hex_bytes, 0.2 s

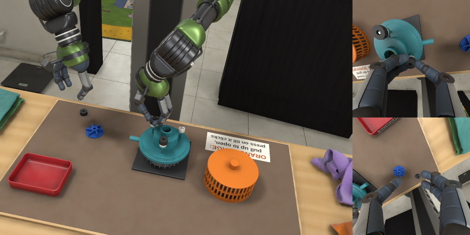R -214 569 737, -10 99 7, -81 -12 57, 40, tips 0 -29 145, 12 28 147, -12 28 147. L 10 612 697, 10 99 -4, -88 11 46, 11, tips 0 15 144, 12 -13 145, -12 -14 146. Base. Camera 740, 8 65 75, 99 -12 0

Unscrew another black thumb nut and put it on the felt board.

7FD800804807804826AC28008008008008008008008008008087F98018147742BDFFF800800800800800800800800800800800800
